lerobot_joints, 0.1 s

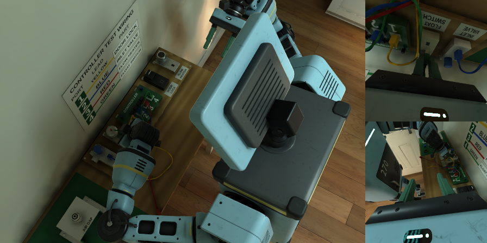R joints 50 49 4 122 -58 98 -24, 324 -237 363, 0 85 -52, 100 0 -1, 55. L joints 82 31 -86 110 -142 83 -98, 510 103 93, 58 0 -82, -1 100 -1, 13. Torso joints 505. Base. Camera 73 425 1421, 19 -34 -92, -87 -50 1
{"right_j1.pos": 49.6, "right_j2.pos": 48.7, "right_j3.pos": 4.3, "right_j4.pos": 122.0, "right_j5.pos": -58.1, "right_j6.pos": 97.9, "right_j7.pos": -23.9, "right_grip.pos": 50, "left_j1.pos": 82.0, "left_j2.pos": 31.2, "left_j3.pos": -86.3, "left_j4.pos": 110.2, "left_j5.pos": -141.9, "left_j6.pos": 83.3, "left_j7.pos": -98.3, "left_grip.pos": 12, "t1.pos": 504.7, "forward.pos": 0.0, "left.pos": 0.0, "turn_left.pos": 0.0}

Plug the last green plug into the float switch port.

{"right_j1.pos": 49.6, "right_j2.pos": 48.6, "right_j3.pos": 4.3, "right_j4.pos": 122.0, "right_j5.pos": -58.1, "right_j6.pos": 97.9, "right_j7.pos": -23.9, "right_grip.pos": 50, "left_j1.pos": 81.8, "left_j2.pos": 31.1, "left_j3.pos": -86.5, "left_j4.pos": 110.4, "left_j5.pos": -142.2, "left_j6.pos": 83.4, "left_j7.pos": -97.9, "left_grip.pos": 0, "t1.pos": 504.7, "forward.pos": 0.1, "left.pos": -0.1, "turn_left.pos": 0.0}
